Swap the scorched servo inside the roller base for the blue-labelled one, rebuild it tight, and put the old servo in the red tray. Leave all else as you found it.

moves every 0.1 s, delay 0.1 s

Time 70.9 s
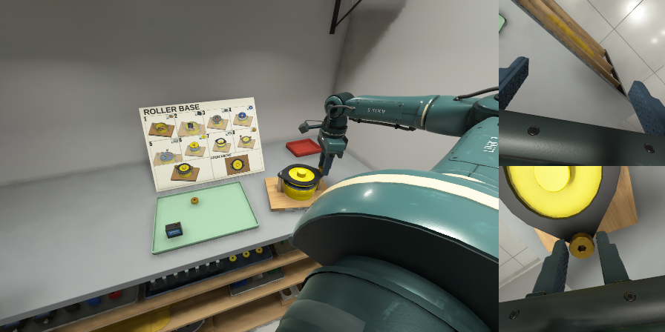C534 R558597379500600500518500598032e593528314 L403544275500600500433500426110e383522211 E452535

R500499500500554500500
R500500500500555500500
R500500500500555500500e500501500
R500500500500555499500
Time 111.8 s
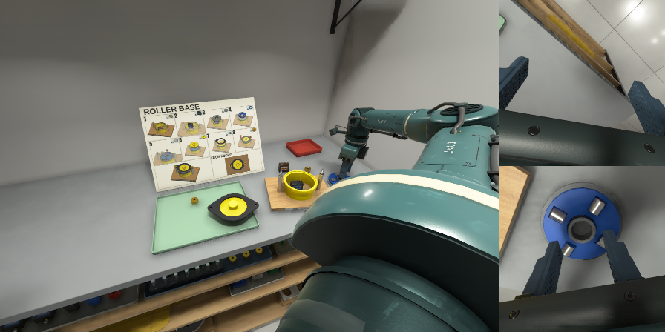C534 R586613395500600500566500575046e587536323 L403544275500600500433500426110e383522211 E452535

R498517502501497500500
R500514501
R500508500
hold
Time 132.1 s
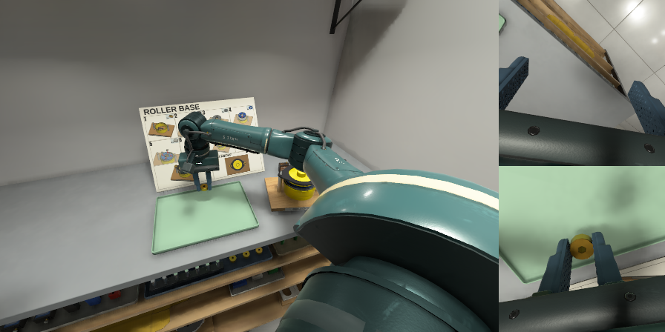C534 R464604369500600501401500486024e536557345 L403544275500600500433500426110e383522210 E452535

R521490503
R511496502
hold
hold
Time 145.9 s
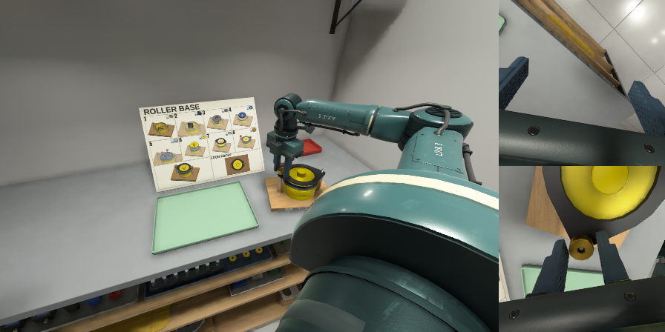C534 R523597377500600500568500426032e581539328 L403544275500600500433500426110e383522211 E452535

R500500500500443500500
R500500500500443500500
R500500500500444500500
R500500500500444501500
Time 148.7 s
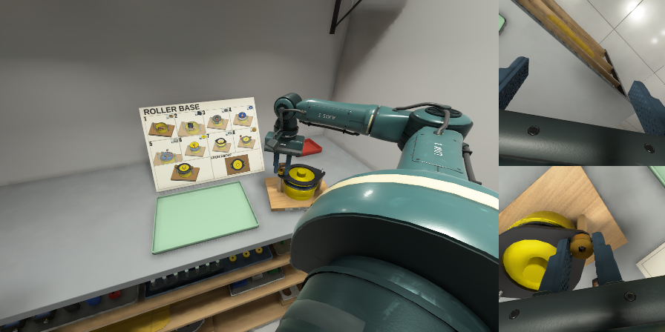C534 R523596377499600500410500543024e581539329 L403544275500600500433500426110e383522211 E452535

R501500500500557499500
R501500500500557499500
R501500500500557499500
R501500499500557499500
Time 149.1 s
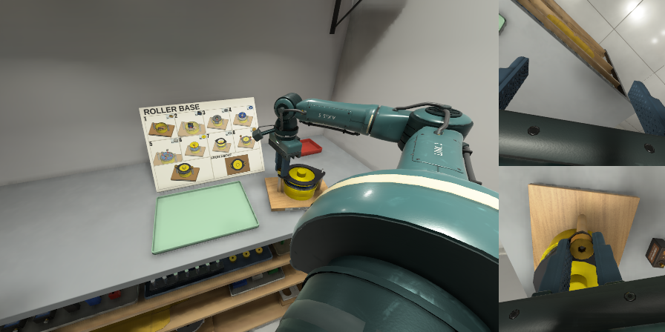C534 R523596377499600500471500596024e581539329 L403544275500600500433500426110e383522211 E452535

R501500499500557499500
R501500499500556499500
R501500499500557499500
R501500499500557499500
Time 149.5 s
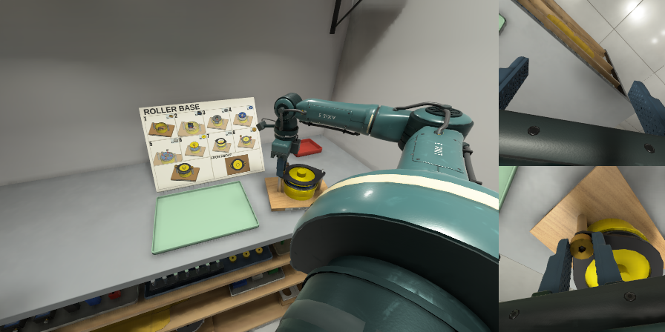C534 R523597377499600500560500580024e581539328 L403544275500600500433500426110e383522210 E452535

R501500499500556499500
R501500499500556499500
R501501499500557499500
R500501499500557499500
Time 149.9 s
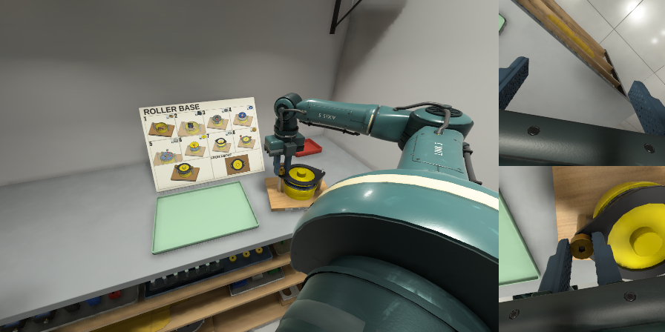C534 R523597377499600500600501509024e581539328 L403544275500600500433500426110e383522210 E452535

R500501499500556499500
R500501499500556499500
R500501499500556499500
R500501499500557500500
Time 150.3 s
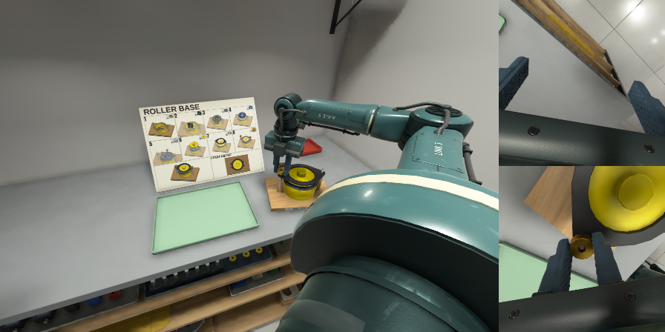C534 R523597377500600500574501432024e581539329 L403544275500600500433500426110e383522211 E452535

R500501499500557500500
R500501499500557500500
R500501499500556500500
R500501499500552500514
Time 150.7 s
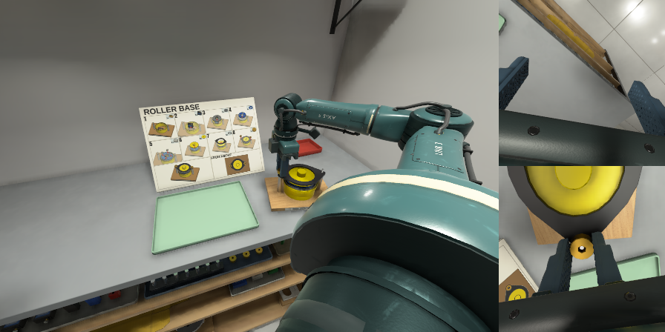C534 R523597377500600500499500400024e581539328 L403544275500600500433500426110e383522210 E452535

R500501499500534500508
R500500500500513500500
R500499501
hold
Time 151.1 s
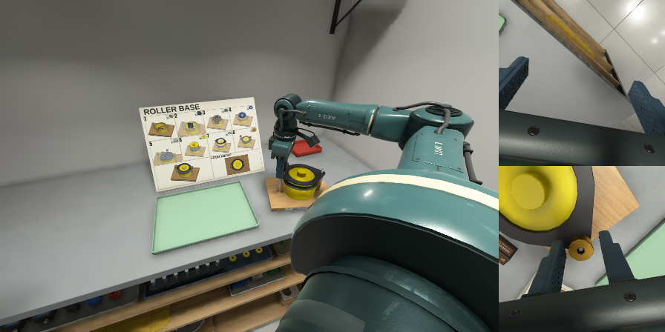C534 R523597377500600500460500409038e581539329 L403544275500600500433500426110e383522211 E452535

hold
hold
hold
R500500500500477500500
R500500500500454500500
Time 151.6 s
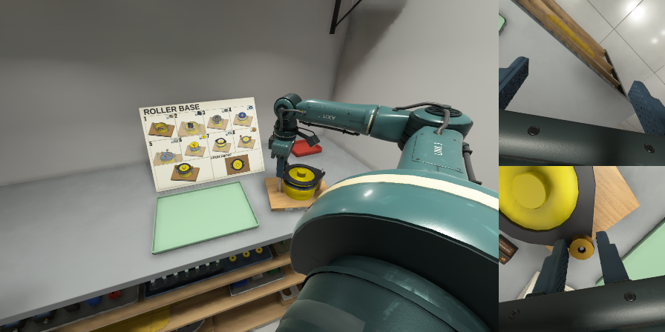C534 R523597377500600500460500408032e581539329 L403544275500600500433500426110e383522211 E452535

R500500500500444500500
R500500500500444500500
R500500500500444500500
R500500500500443500500
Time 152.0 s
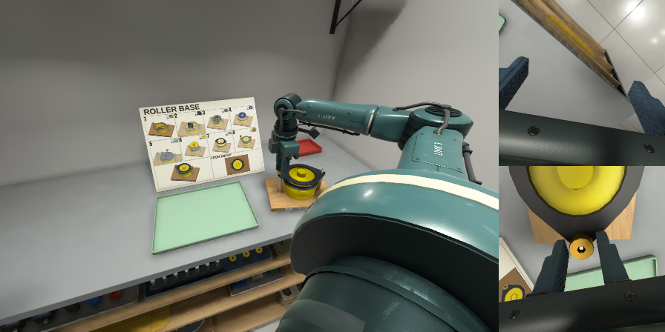C534 R523597377500600500542500409032e581539329 L403544275500600500433500426110e383522211 E452535

R500500500500444500500
R500500500499444500500
R500500500499443500500
R500500500500443500500
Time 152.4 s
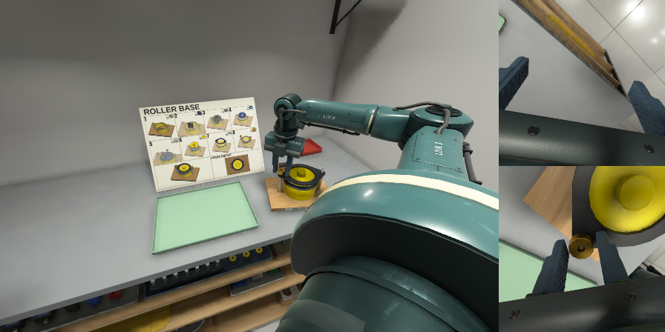C534 R523597377500600500596500470032e581539329 L403544275500600500433500426110e383522211 E452535

R500500500500443501500
R500500500500444500500
R500500500500444500500
R500500500500443500500
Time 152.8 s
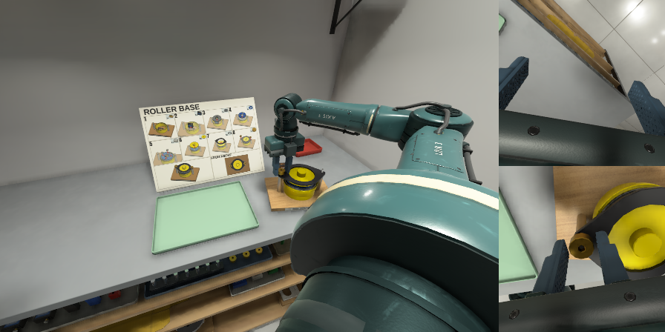C534 R523597377500600500591500542032e581539329 L403544275500600500433500426110e383522211 E452535

R500500500500444500500
R500500500499444500500
R500500500499444500500
R500500500500443501500
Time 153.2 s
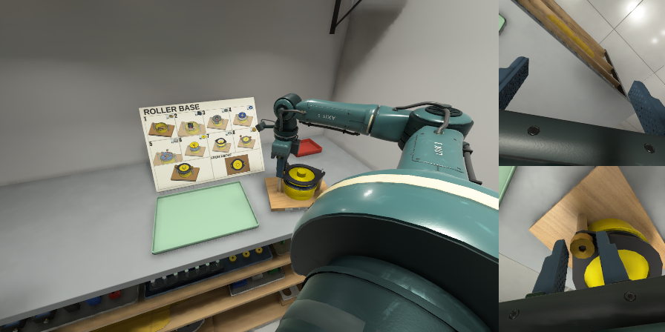C534 R523597377500600500530500595032e581539329 L403544275500600500433500426110e383522211 E452535

R500500500500443501500
R500500500500444500500
R500500500500444500500
R500500500500443500500
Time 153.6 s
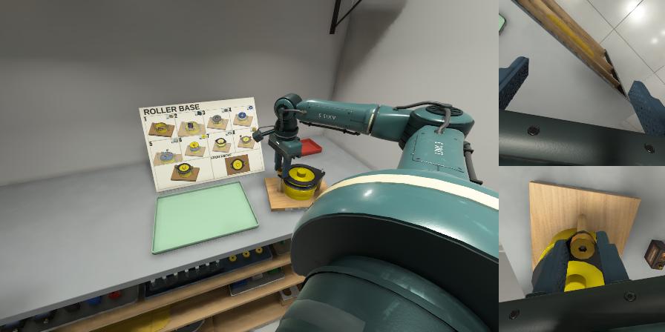C534 R523597377500600500440500580032e581538328 L403544275500600500433500426110e383522211 E452535

R500500500500444500500
R500500500500444500500
R500500500499444500500
R500500500499447500468
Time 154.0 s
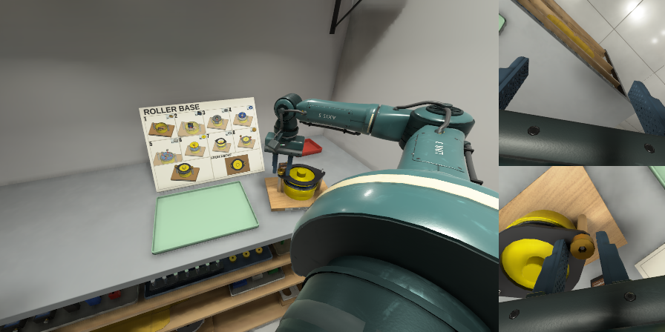C534 R523597377500600500400500509032e581538328 L403544275500600500433500426110e383522211 E452535

R500500500500467500500
R500500500500487500500
hold
hold
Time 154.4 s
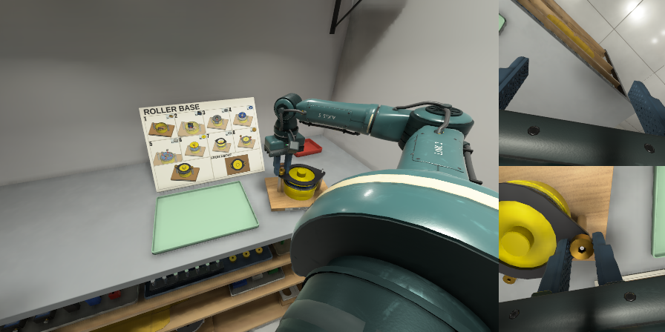C534 R523597377500600500405500469024e581538329 L403544275500600500433500426110e383522211 E452535

hold
hold
R500500500500523500500
R500500500500546500500
R500500500500556500500
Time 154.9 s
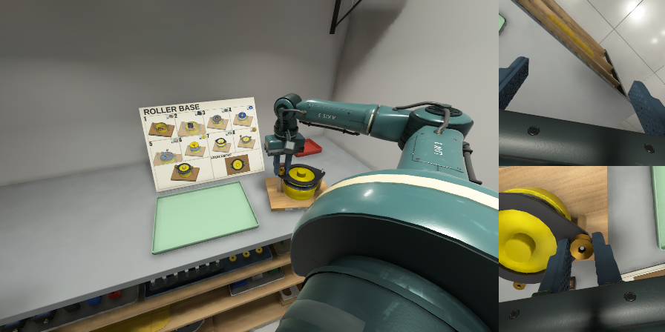C534 R523597377500600500400500492024e581539329 L403544275500600500433500426110e383522211 E452535

R500500500500556499500
R501500500500557499500
R501500500500557499500
R501500500500556499500
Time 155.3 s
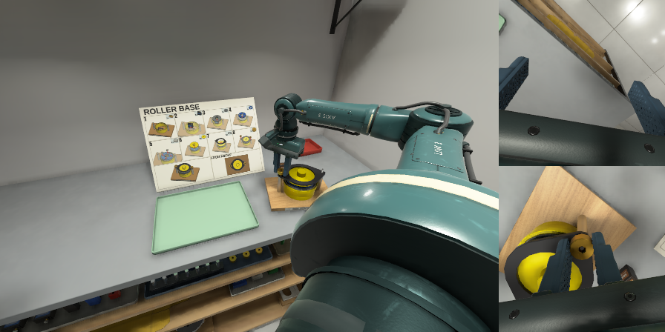C534 R523597377499600500434500575024e581538329 L403544275500600500433500426110e383522211 E452535

R501500500500556499500
R501500500500557499500
R501500500500557499500
R501501499500556499500
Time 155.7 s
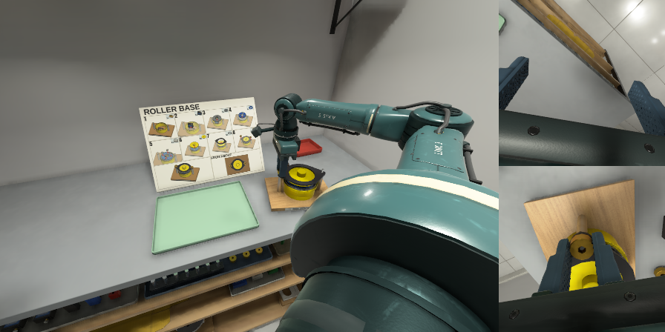C534 R523597377499600500512500599024e581538328 L403544275500600500433500426110e383522211 E452535

R501501499500557499500
R501501499500557499500
R501501499500557499500
R501501499500556499500
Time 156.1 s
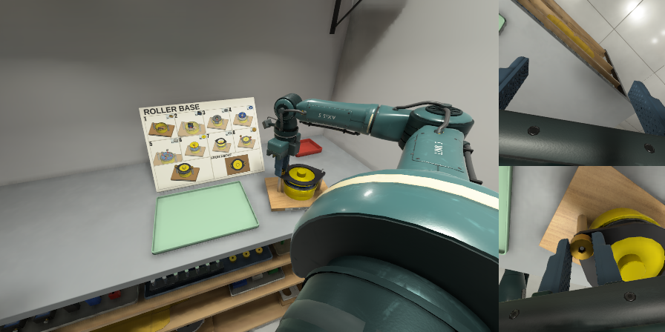C534 R523597377499600500582501558024e581538328 L403544275500600500433500426110e383522211 E452535

R501501499500556499500
R501501499500556499500
R501501499500557499500
R500501499500557499500
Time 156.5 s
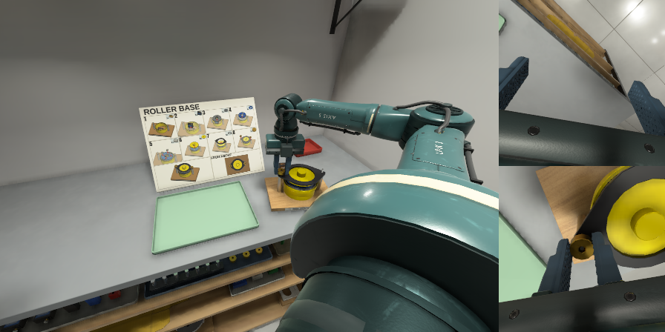C534 R523597377499600500599501488024e581538328 L403544275500600500433500426110e383522211 E452535

R500501499500556499500
R500501499500556500500
R500501499499556500500
R500501499499556500500
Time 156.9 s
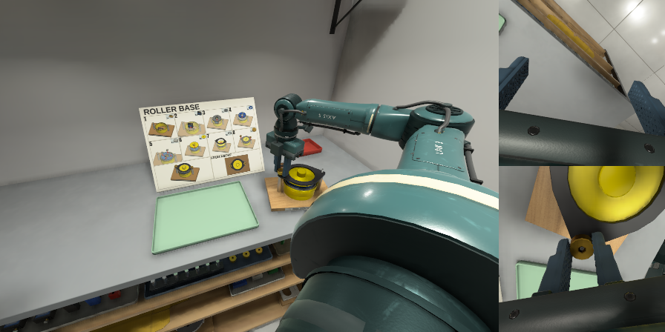C534 R523597377500600501550501413024e581538328 L403544275500600500433500426110e383522211 E452535

R500501499500557500500
R500501499500557500500
R500501499500553500514
R500501499500533500508
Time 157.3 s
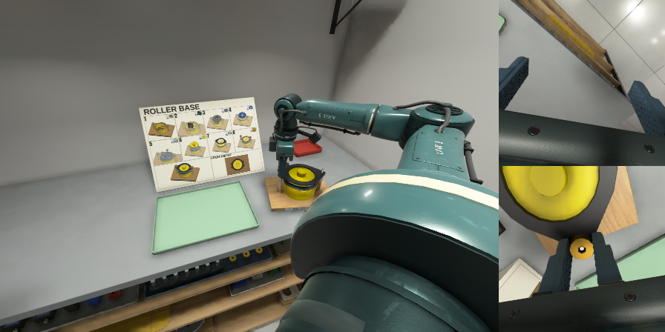C534 R523597377500600500479500402024e581538328 L403544275500600500433500426110e383522210 E452535

R500501500500512500500
hold
R500499500500500500500
hold
hold
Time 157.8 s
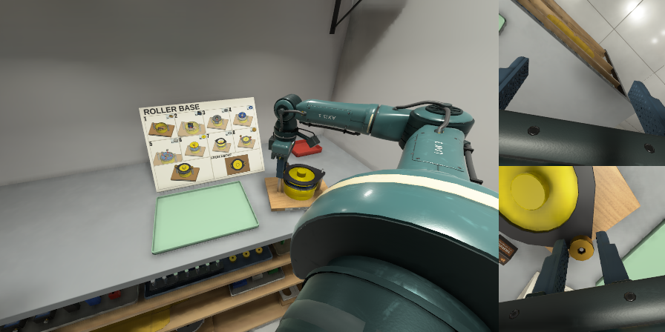C534 R523597377500600500460500408032e581538328 L403544275500600500433500426110e383522211 E452535

hold
R500500501500478500500
R500500501500456500500
R500500500500447500500
R500500500500448500500
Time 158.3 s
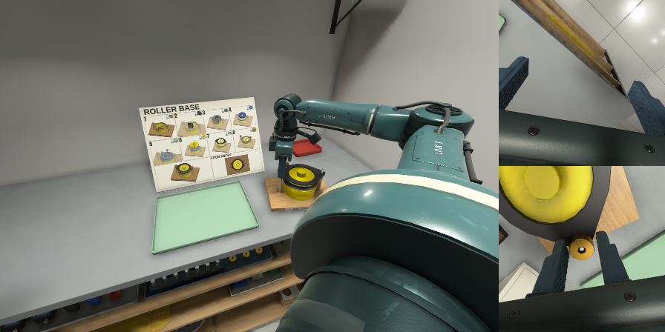C534 R523597377500600500491500400032e581538328 L403544275500600500433500426110e383522211 E452535

R500500500499447500500
R500500500499447500500
R499500500500447500500
R500500500500448500500
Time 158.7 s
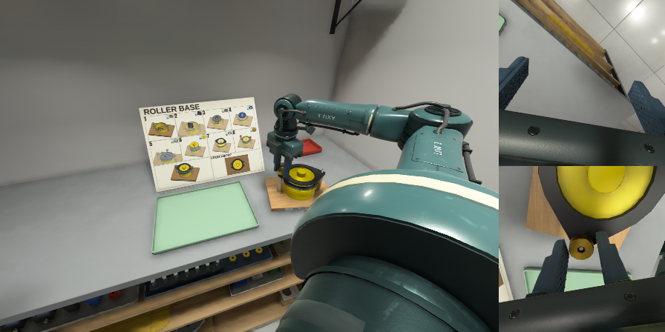C534 R523597377500600500571500429032e581539329 L403544275500600500433500426110e383522210 E452535

R500500500500447500500
R500500500500447501500
R500500500500447501500
R500500500500447500500
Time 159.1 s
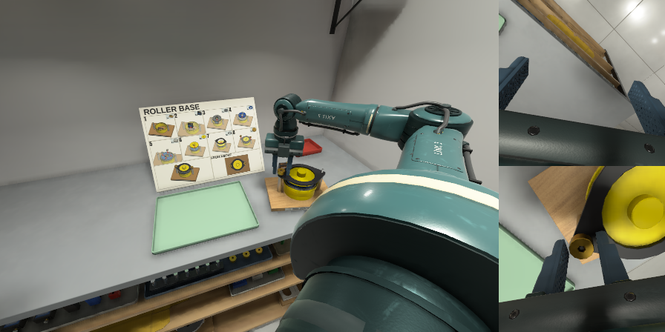C534 R523597377500600500600500500032e581538328 L403544275500600500433500426110e383522211 E452535

R500500500500447500500
R500500500500448500500
R500500500500447500500
R500500500500447500500
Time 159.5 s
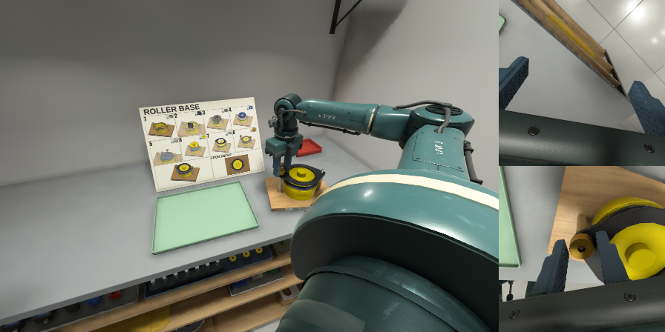C534 R523597377500600500571500570032e581538328 L403544275500600500433500426110e383522211 E452535

R500500500499447500500
R500499500499448500500
R499500501500447500500
R499500501500447500500
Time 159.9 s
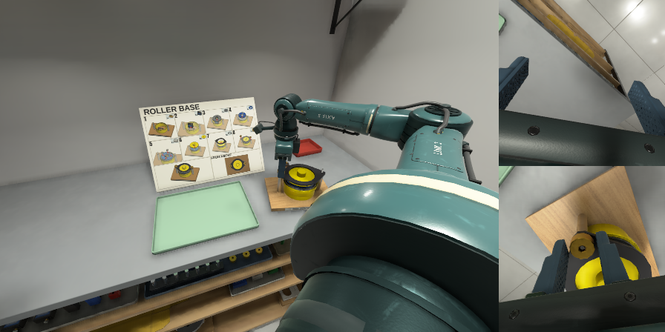C534 R523597377500600500510500599032e581539329 L403544275500600500433500426110e383522211 E452535

R500500500500447500500
R501500500500447500500
R500500500499447500500
R500500500499447500500
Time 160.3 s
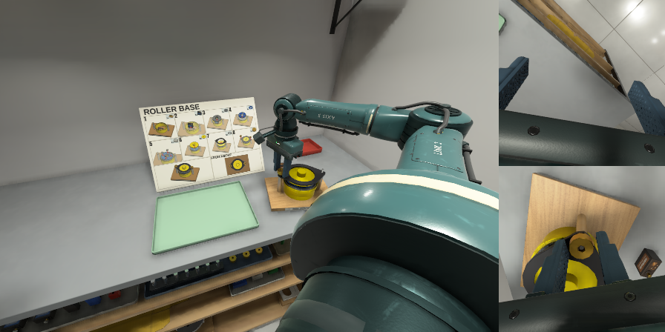C534 R523597377500600500430500571032e581539329 L403544275500600500433500426110e383522211 E452535

R500500500500447501500
R500500500500451500468
R500500500500469500500
R500500500500488500500
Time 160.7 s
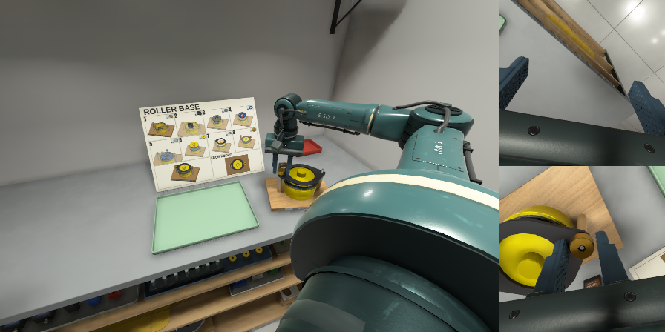C534 R523597377500600500400500506025e581539329 L403544275500600500433500426110e383522211 E452535

hold
hold
R500500500500523500500
R500500500500546500500
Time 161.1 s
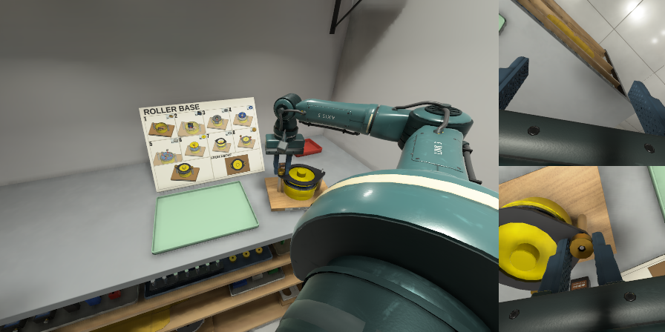C534 R523597377500600500400500502024e581538329 L403544275500600500433500426110e383522211 E452535

R500500500500555500500
R500500500500555500500
R500500500500556500500
R500500500500556500500
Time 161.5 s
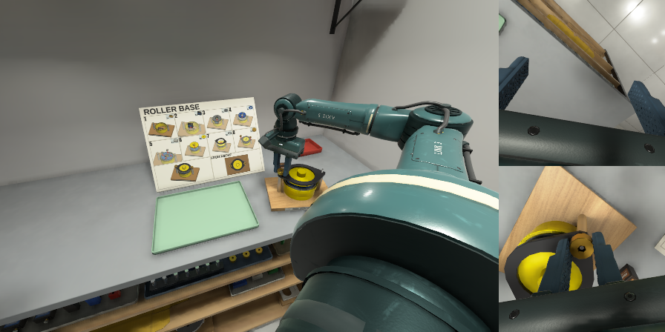C534 R523597377500600500435500576024e581538329 L403544275500600500433500426110e383522211 E452535

R500500500500556500500
R500500500500556499500
R500500500500556499500
R500500500500556500500
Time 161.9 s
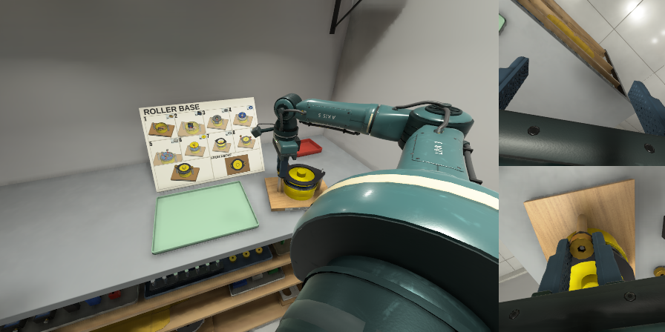C534 R523597377500600500512500599024e581539329 L403544275500600500433500426110e383522211 E452535

R500500500501555500500
R500500500501555500500
R500500500500556500500
R500500500500556499500
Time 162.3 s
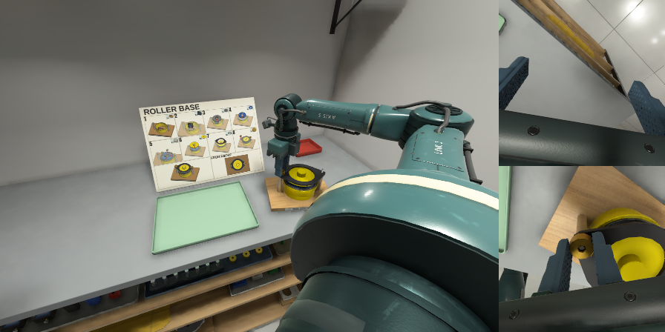C534 R523597377499600500581500559024e581538328 L403544275500600500433500426110e383522211 E452535

R500500500500556499500
R500500500500556500500
R500500500501556499500
R500500500500555499500
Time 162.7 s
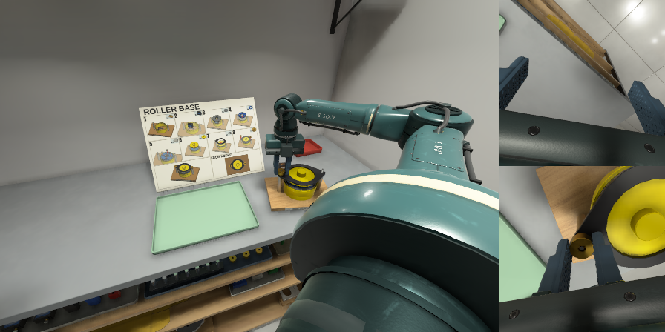C534 R523597377499600500598500480024e581538329 L403544275500600500433500426110e383522211 E452535

R500500500500556500500
R500500500500556500500
R500500500500556500500
R500500500500556500500
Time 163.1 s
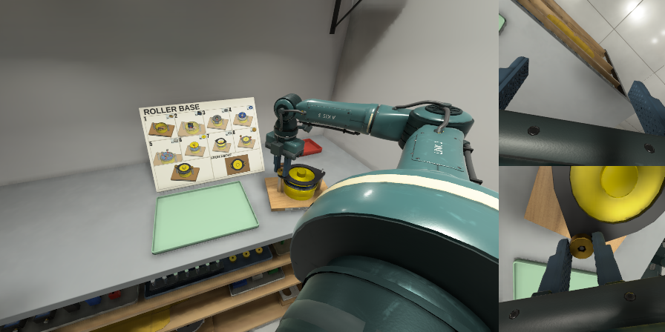C534 R523597377500600500552500415024e581538329 L403544275500600500433500426110e383522211 E452535

R500500500500557499500
R500500500500554499500
R500500500500535500500
hold
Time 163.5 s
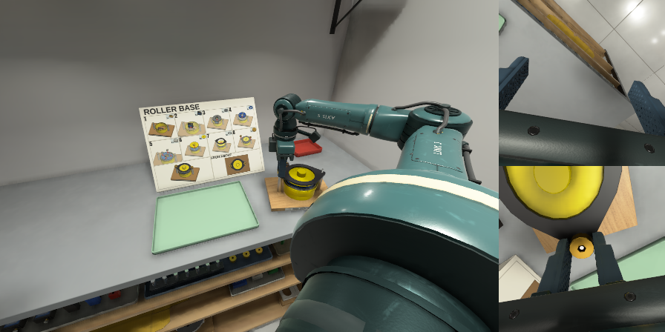C534 R523597377500600500485500401025e581539329 L403544275500600500433500426110e383522210 E452535

hold
hold
R500500500500500500515
R500500500500500500510
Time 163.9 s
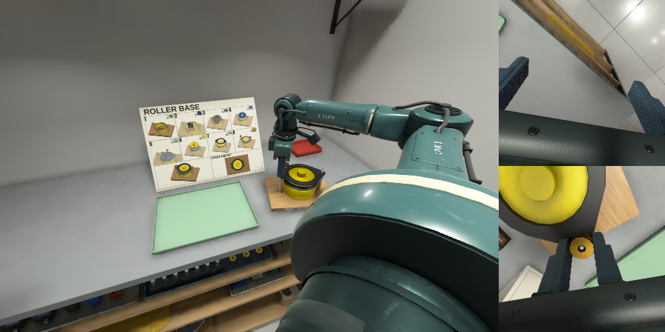C534 R523597377500600500474500403025e581538329 L403544275500600500433500426110e383522211 E452535

hold
hold
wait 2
R501488501500500500508
R503476504500498500500
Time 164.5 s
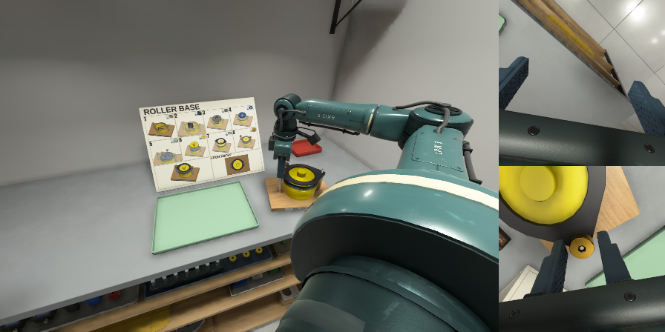C534 R523597377500600500474500403034e581538329 L403544275500600500433500426110e383522211 E452535

R510473511500487500500
R518481519500474500500
R523490525500460500500
R525499526500450500500
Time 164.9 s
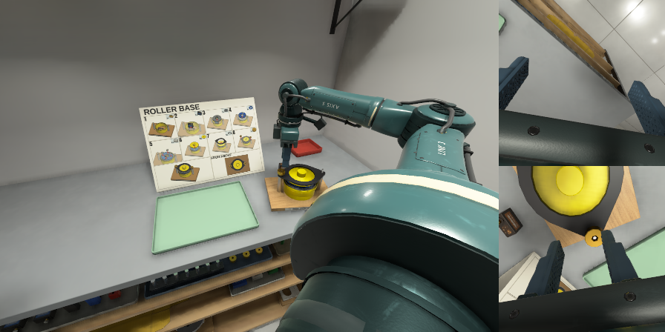C534 R527587382499600500493500400042e581538329 L403544275500600500433500426110e383522211 E452535

R525505526500446500500
R525508527500444499500
R524512526500445500500
R523515525500446500500e491514506
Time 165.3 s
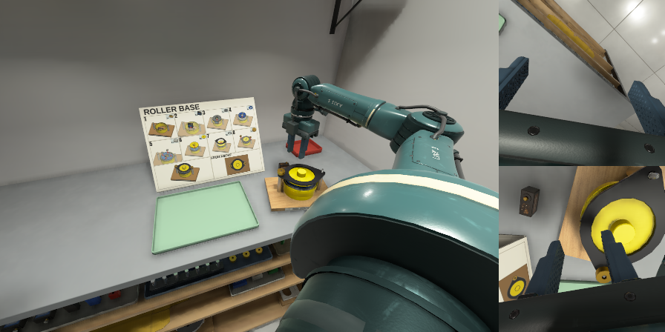C534 R539589394499600499572500431042e578545331 L403544275500600500433500426110e383522211 E452535

R522516523501447500500e490511507
R521517523501447500500
R521520522501447500500
R520522521501446499500
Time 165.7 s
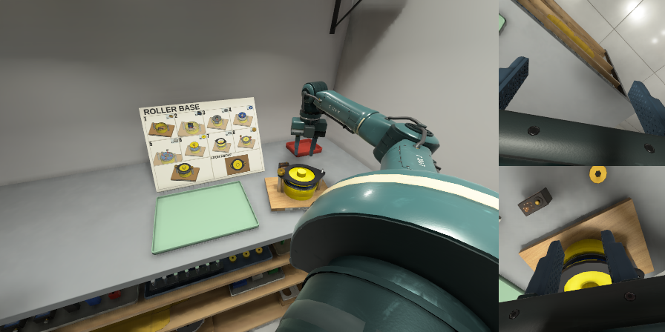C534 R548595403499600499600501491042e574549333 L403544275500600500433500426110e383522211 E452535

R518526519501446499500
R515529517501446500500
R512528513501454500500
R507525508501467499500
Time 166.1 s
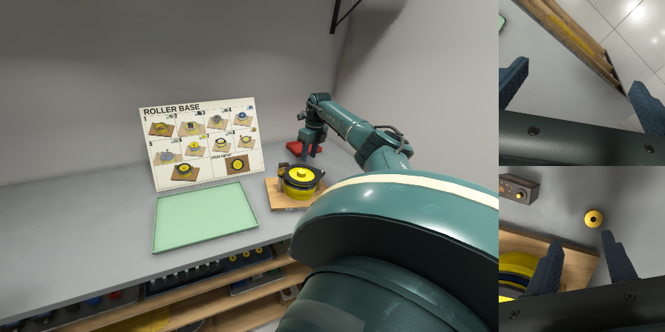C534 R556608411499600499570501572042e566556337 L403544275500600500433500426110e383522210 E452535

R503516504500481499500
R501506502500492500500
R500501501
hold
